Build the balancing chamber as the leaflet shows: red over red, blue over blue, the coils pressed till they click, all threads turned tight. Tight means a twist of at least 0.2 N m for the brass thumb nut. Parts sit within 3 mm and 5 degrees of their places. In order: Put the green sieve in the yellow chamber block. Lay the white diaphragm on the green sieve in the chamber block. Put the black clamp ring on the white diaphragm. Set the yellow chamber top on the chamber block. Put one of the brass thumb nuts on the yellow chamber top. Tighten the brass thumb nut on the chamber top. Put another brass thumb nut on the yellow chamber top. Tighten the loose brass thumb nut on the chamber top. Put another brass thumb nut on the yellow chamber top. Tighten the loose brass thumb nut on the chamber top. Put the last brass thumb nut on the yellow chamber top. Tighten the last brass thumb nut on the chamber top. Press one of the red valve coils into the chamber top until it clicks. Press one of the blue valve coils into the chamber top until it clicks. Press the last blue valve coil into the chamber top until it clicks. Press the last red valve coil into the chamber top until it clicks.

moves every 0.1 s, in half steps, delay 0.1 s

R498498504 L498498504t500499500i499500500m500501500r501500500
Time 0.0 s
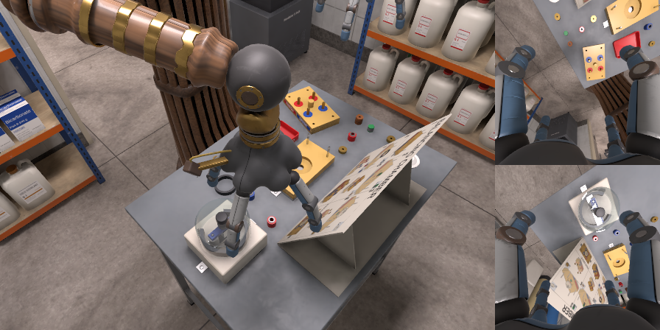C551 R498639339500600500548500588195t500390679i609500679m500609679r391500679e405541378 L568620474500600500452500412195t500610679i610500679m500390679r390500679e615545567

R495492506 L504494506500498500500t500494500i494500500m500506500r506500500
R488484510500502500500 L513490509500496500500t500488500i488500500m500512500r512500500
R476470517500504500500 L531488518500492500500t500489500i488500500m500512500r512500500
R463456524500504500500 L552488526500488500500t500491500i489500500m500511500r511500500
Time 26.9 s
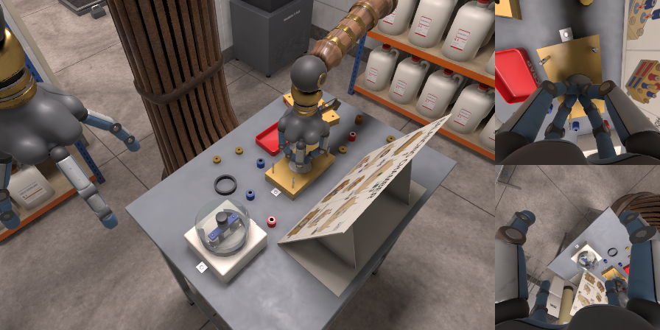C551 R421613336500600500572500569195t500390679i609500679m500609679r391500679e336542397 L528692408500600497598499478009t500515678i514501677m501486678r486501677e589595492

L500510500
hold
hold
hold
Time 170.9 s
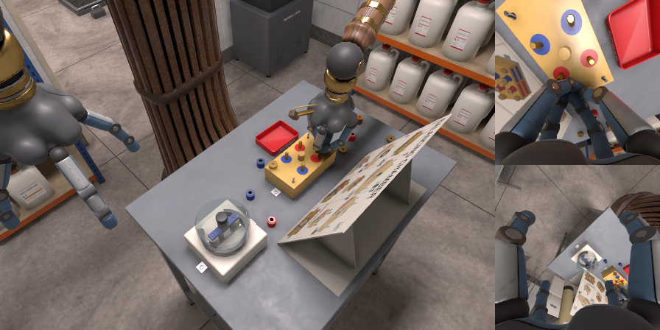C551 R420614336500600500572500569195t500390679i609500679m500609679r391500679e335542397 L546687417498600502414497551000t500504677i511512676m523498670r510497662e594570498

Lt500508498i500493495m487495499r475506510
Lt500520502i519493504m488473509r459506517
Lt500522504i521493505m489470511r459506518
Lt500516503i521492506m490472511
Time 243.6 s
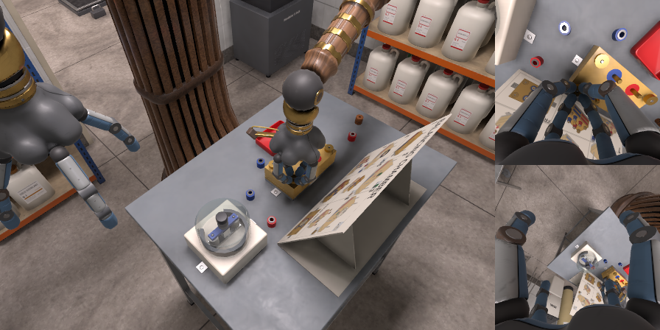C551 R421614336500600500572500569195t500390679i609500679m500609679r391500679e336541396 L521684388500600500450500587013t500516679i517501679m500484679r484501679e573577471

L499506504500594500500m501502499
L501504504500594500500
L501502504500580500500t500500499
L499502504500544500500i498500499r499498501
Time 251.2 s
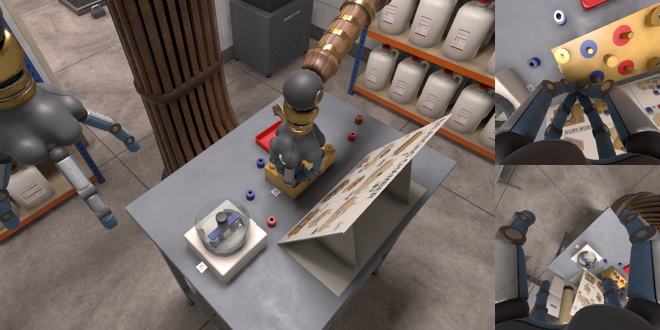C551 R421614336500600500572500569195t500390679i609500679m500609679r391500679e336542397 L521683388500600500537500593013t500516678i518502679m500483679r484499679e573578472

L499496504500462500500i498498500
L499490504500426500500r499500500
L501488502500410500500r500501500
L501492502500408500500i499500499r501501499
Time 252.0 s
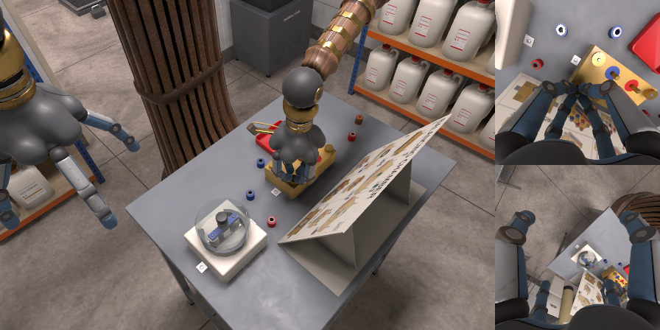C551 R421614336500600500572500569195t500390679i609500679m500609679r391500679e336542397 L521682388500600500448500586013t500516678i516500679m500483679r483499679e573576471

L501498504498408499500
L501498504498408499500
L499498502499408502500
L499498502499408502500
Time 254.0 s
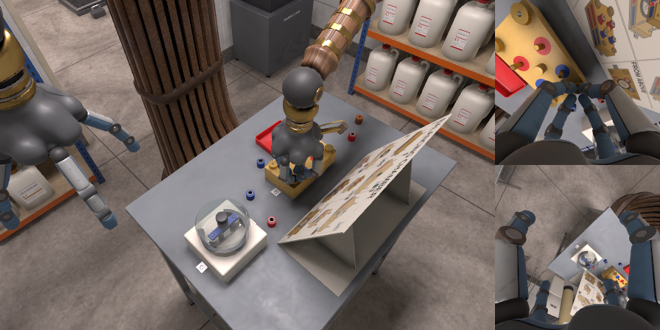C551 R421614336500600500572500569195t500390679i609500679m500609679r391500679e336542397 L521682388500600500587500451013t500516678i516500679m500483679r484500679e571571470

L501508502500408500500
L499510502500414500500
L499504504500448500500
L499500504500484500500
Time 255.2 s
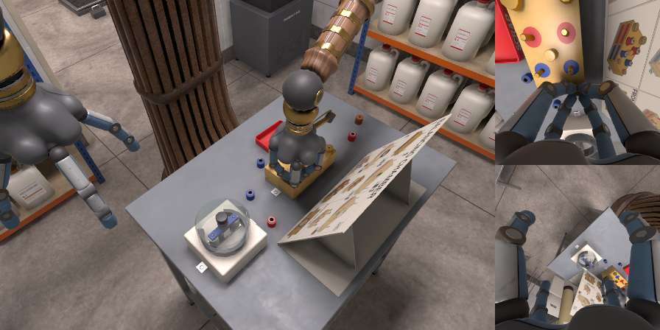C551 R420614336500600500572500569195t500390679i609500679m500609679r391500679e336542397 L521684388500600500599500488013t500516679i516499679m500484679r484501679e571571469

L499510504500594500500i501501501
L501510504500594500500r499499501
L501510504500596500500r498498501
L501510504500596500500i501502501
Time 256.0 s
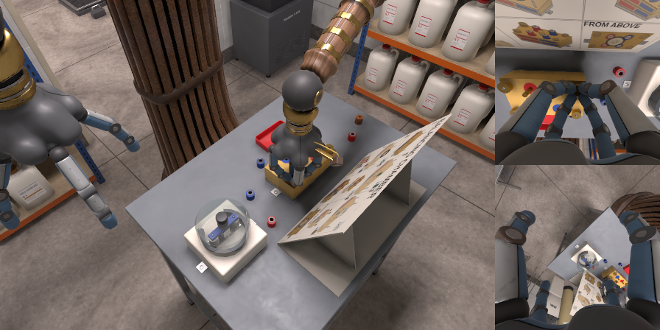C551 R420614336500600500572500569195t500390679i609500679m500609679r391500679e336542397 L521684388500600500503500400013t500516679i516499679m500484679r484501679e572574470

L499510504500594500500i501503501r498498501
L499510504499596502500
L499510504499596502500
L499510504500594500500i502504501r498498501
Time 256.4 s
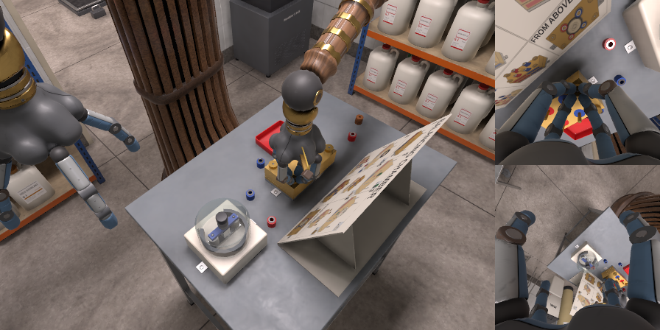C551 R421614336500600500572500569195t500390679i609500679m500609679r391500679e336542397 L521684387500600500430500429013t500516679i516499679m500484679r484500679e572575471

L499510504500594500500
L499510504500594500500
L499510504500594500500
L499510504500596500500m501500499r498497502
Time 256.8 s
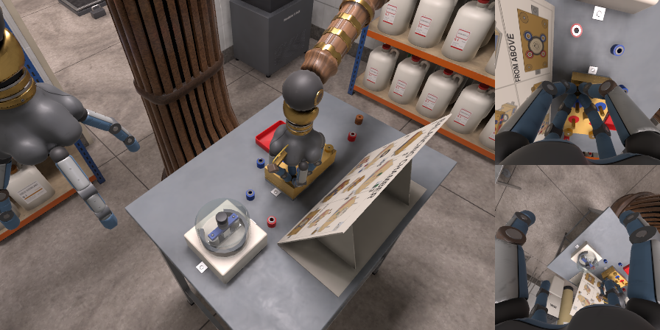C551 R420614336500600500572500569195t500390679i609500679m500609679r391500679e336542397 L521684387500600500400500492013t500517679i516500679m500484679r484500678e572576471

L499510504500596500500
L499510504500594500500
L499510504499594502500i500500501m500501500
L499510502499594502500
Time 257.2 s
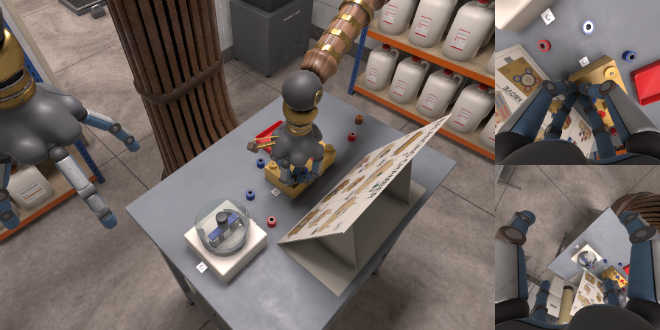C551 R420614336500600500572500569195t500390679i609500679m500609679r391500679e336542397 L521684388501600500415500552014t500517679i517502679m501483678r484500678e572577471

L499510502500594500500t500499500i500499500
L499510504500594500500
L499508504500594500500
L499504504500596500500i500499500
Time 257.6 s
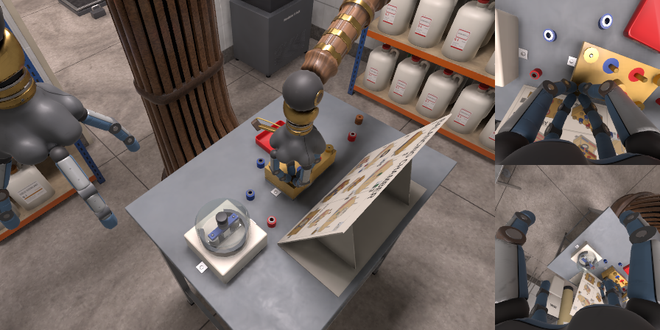C551 R420614336500600500572500569195t500390679i609500679m500609679r391500679e336542397 L521684388500600500478500598013t500516679i517502679m501483679r484500678e573577471

L499502504500588500500i499498500m499501500r496497503
L499502504499554502500
L499500504500520500500r498499501
Lr500500499
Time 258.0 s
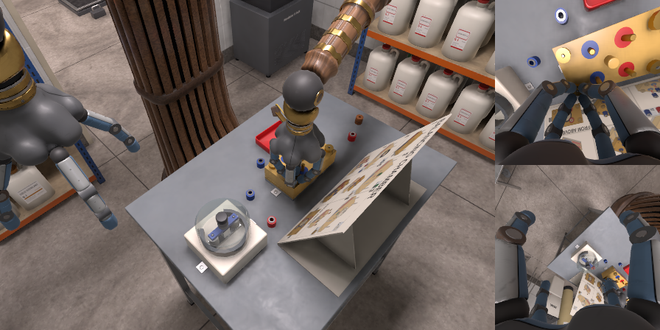C551 R421614336500600500572500569195t500390679i609500679m500609679r391500679e336542397 L521684387500600500534500594012t500516679i517500679m499484679r482498681e573578472

L499502504500502500500i499500499m501501500r501501499
Lt500500499r502501499
L501500504500494500500r502501498
L501494504500460500500m502500500r503501498
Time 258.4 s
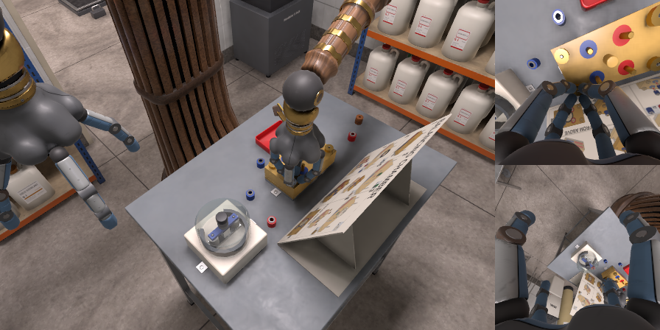C551 R420614336500600500572500569195t500390679i609500679m500609679r391500679e336542397 L521684387500600500538500593012t500516679i517500679m499484679r481498681e573578471

L499488504500426500500r502502499
L499488504500412500500t500500501r501501500
L499494504500408500500m499500500
L499498502500408500500
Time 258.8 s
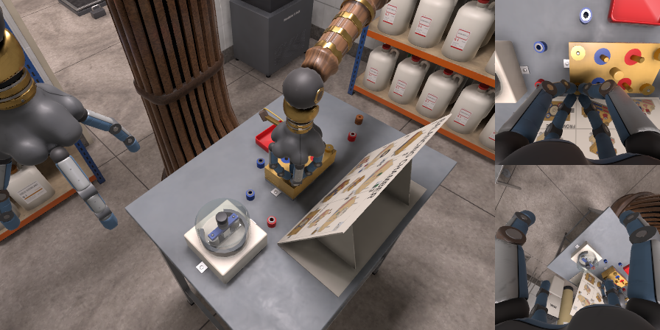C551 R421614336500600500572500569195t500390679i609500679m500609679r391500679e336542397 L521682388500600500500500600012t500516678i516500679m501484679r483500679e573576471

L499498502500408500500
L501498502498408499500
L501498502498408499500
L499496504500408500500
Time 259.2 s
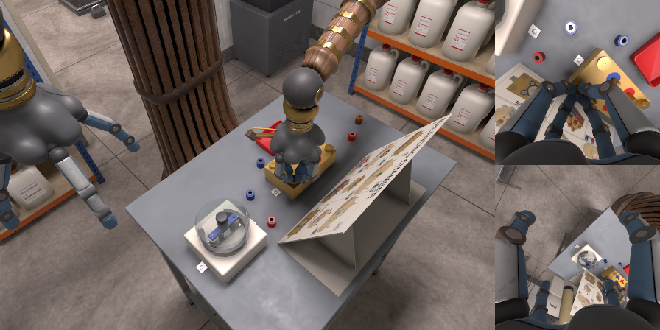C551 R421614336500600500572500569195t500390679i609500679m500609679r391500679e336542397 L521682388500600500428500569012t500516679i516500679m500484679r484500679e573576471

L499498504500408500500
L499498502500408500500
L499498502498408499500
L499498502498408499500
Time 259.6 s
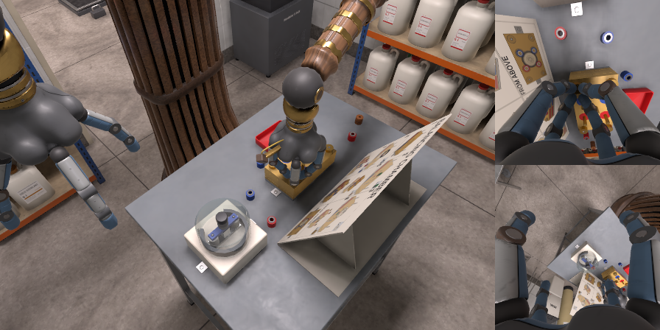C551 R421614336500600500572500569195t500390679i609500679m500609679r391500679e336542397 L521682388500600500401500514012t500516679i516500679m500484679r484500679e573575471

L499498504499408502500
L499498504500408500500
L501500504500408500500
L499500504500408500500
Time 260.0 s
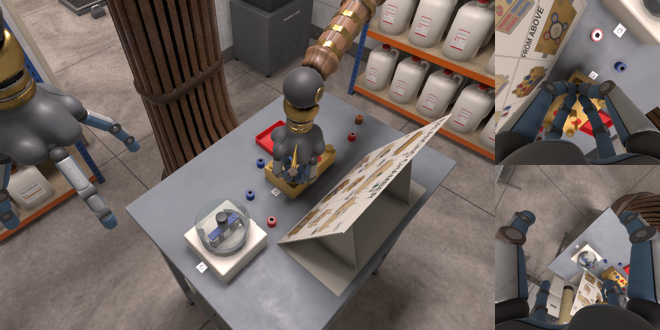C551 R421614336500600500572500569195t500390679i609500679m500609679r391500679e336542397 L521682388500600500416500445012t500516679i516500679m500484679r484500679e572574471

L499498504500408500500
L499498502500408500500
L501498502500408500500e490492491
L499498502500408500500
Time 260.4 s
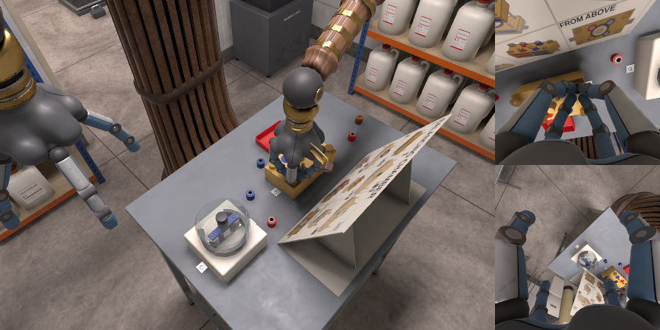C551 R421614336500600500572500569195t500390679i609500679m500609679r391500679e336542397 L521682388500600500473500404012t500516679i516500679m500484679r484500679e572573471

L499496502498408499500
L501498504501408498500
L501498504500408500500
L499498502500408500500
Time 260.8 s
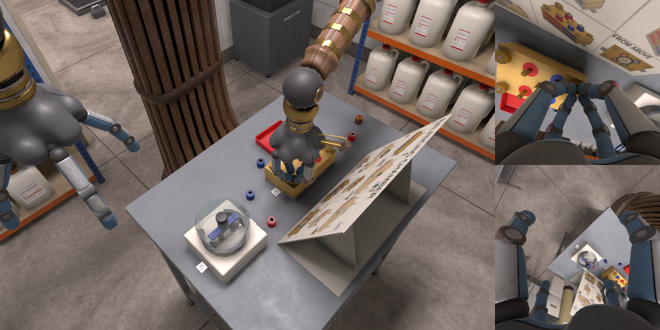C551 R421614336500600500572500569195t500390679i609500679m500609679r391500679e336542397 L521682388500600500551500414012t500516679i516500679m500484679r484500679e571570470

L499498502500408500500
L499498504500408500500
L499502504500408500500
L499508504500408500500
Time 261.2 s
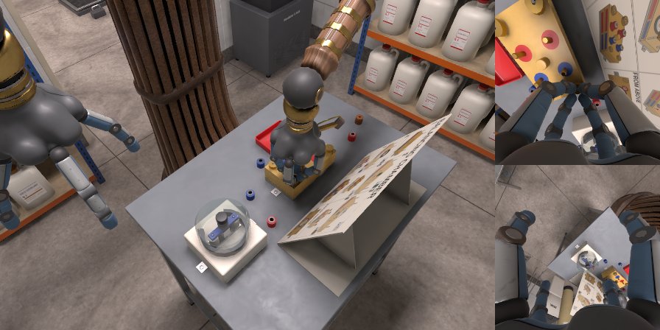C551 R421614336500600500572500569195t500390679i609500679m500609679r391500679e336542397 L521682388500600500595500468012t500516679i516500679m500484679r484500679e571568469

L499510502500416500500e486492490
L499506502500448500500e486490490
hold
hold
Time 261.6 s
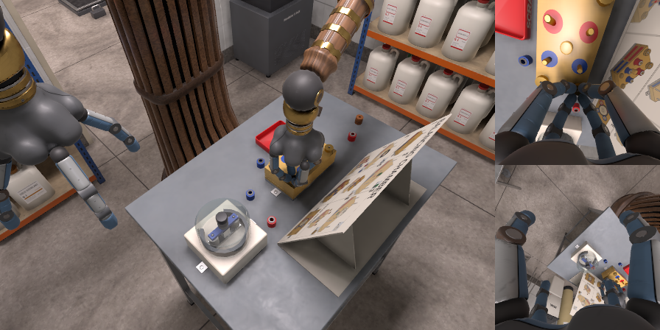C551 R420614336500600500572500569195t500390679i609500679m500609679r391500679e336542397 L521684387500600500597500526012t500516679i516500679m500484679r485499678e569566468

Lr498502501
L501502504500508500500t500501500
L501506504500540500500e509540505
L501510504500576500500r497502501
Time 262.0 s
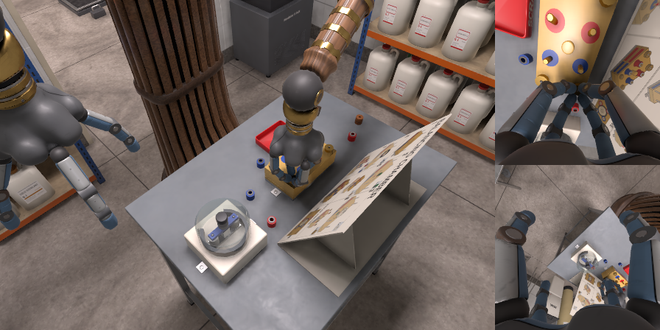C551 R421614336500600500572500569195t500390679i609500679m500609679r391500679e336542397 L521684387500600500597500525012t500516679i516500679m500484679r485499678e569566468

L501512504500592500500
L501512504500594500500
L501510504500594500500i500501501m501499500r497501502
L501510504500596500500
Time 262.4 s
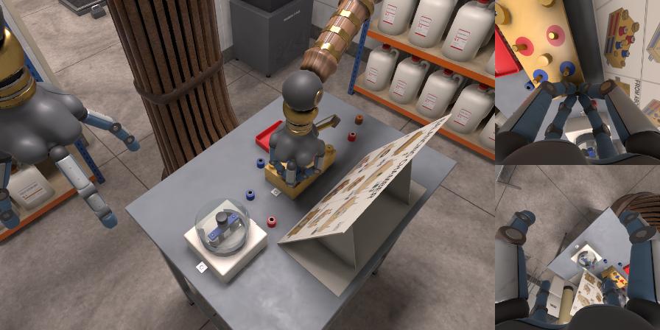C551 R421613336500600500572500569195t500390679i609500679m500609679r391500679e336542397 L521684388500600500593500463012t500516679i516499678m499484679r485500678e571571469

L501510502500596500500i501502501
L501512502500594500500
L501512504500594500500i501503501
L501512504500596500500r496501503
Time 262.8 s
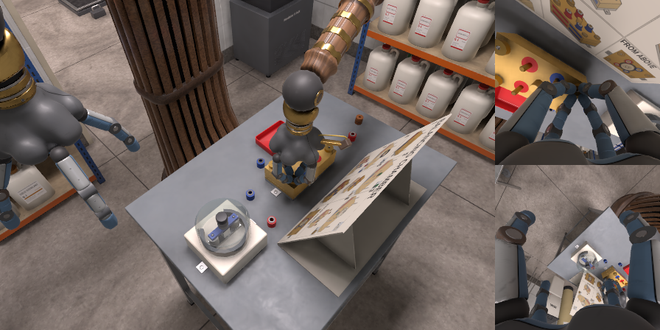C551 R421614336500600500572500569195t500390679i609500679m500609679r391500679e336542397 L521684388500600500546500411013t500516679i516498679m500483679r485500678e571573470

L501512502500596500500
L501512502500594500500i501504501m501500500
L501512504500594500500r495502503
L499512504498596499500
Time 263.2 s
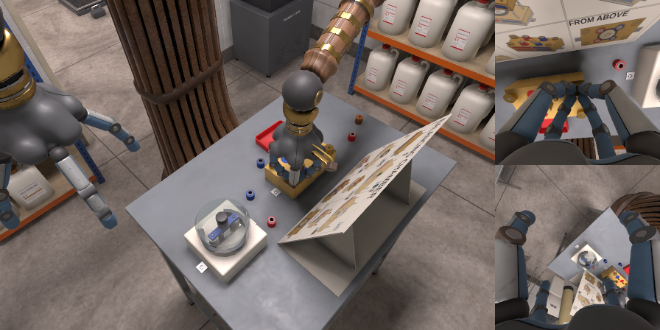C551 R420614336500600500572500569195t500390679i609500679m500609679r391500679e336542397 L521684388500600501485501401013t500516679i516499679m500483679r485499678e571574470

L499512502498596499500
L499512502500594500500m500501500
L499512502500594500500i502505501
L499512504500594500500r495502503
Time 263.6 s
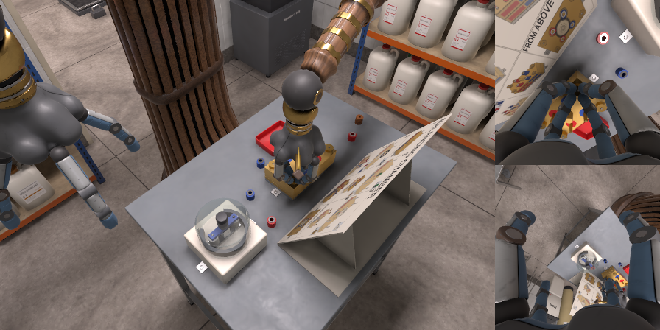C551 R421614336500600500572500569195t500390679i609500679m500609679r391500679e336542396 L521684388501600500424500435013t500516679i516499679m500483679r485500678e572575470

L499512504500596500500
L499512504500596500500
L499512504500594500500m499500500r494501503
L497512503499594502500
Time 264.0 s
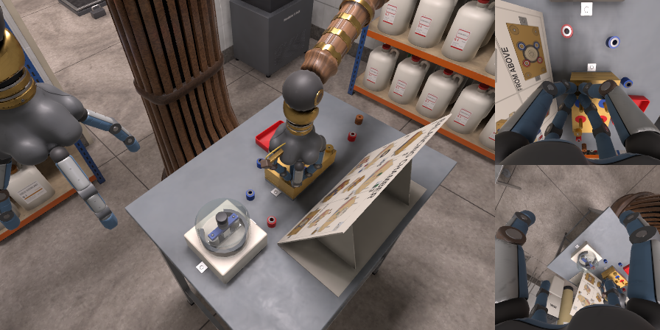C551 R421614336500600500572500569195t500390679i609500679m500609679r391500679e336542397 L521684388500600500400500501013t500517679i516500679m500484679r484500678e572576471

L497512503499596502500
L498512506500596500500
L498512506500594500500i503503501r494500504
L498512506500594500500i503502501
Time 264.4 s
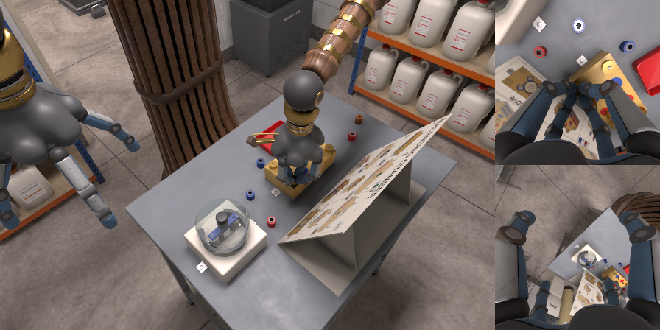C551 R421614336500600500572500569195t500390679i609500679m500609679r391500679e336542397 L521684387500600500425500567013t500517679i516501679m500484679r484501678e573577471

L498512506500596500500
L498510506500596500500m501500500
L498506506499594502500t500499500i502501501r493500504
L498504506501588502500
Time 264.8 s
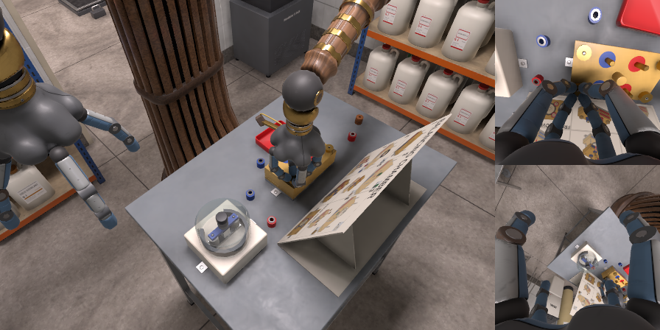C551 R420614336500600500572500569195t500390679i609500679m500609679r391500679e336542397 L521684387500600500487500599013t500517679i517501679m499484679r485501679e573577471

L499504504500556500500i499499500r493500503
L499504504500520500500i498498499
Lr493499503
Lr493498503
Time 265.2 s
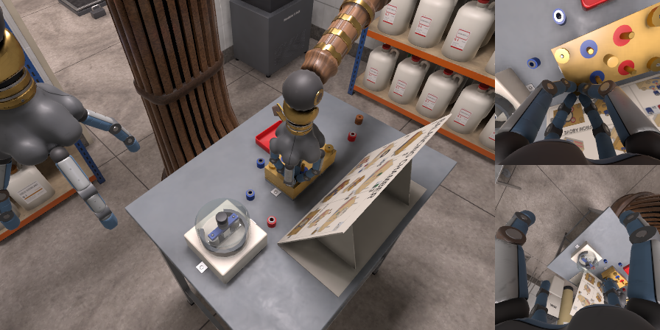C551 R421614336500600500572500569195t500390679i609500679m500609679r391500679e336542397 L521684387500600500537500593012t500516679i518501679m500484679r484501679e573577471

L501502504500496500500t500501500
L501496504500462500500r503499498
L501490504500426500500i499499500m499499500r505500497
L499488504500410500500r506501497
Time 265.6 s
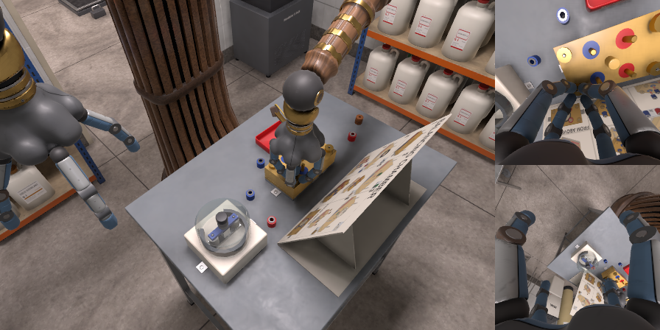C551 R421614336500600500572500569195t500390679i609500679m500609679r391500679e336542397 L521684387500600500525500597012t500516679i517501679m501484679r478499682e573577471

L499492504500408500500
L499496504500408500500
L499498502500408500500r501500500
L501498502500408500500
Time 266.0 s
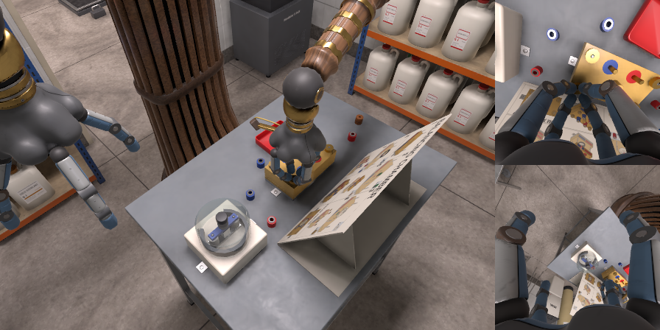C551 R421614336500600500572500569195t500390679i609500679m500609679r391500679e336542397 L521682388500600500456500590014t500517679i516500679m500483679r483500679e573576471

L501498502498408499500
L499498502498408499500
L499498504500408500500
L499500504500408500500
